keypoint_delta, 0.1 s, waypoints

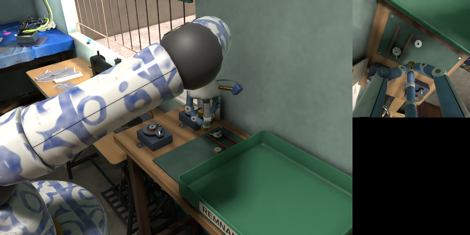R 52 502 777, 1 100 0, -81 1 -58, 7, tips 0 -10 145, 12 6 145, -10 5 145. Base. Camera 588, -3 53 85, 100 5 0

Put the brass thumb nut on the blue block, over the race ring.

R427500511489499499509499500t500506496i489494494m511495494 B500500501
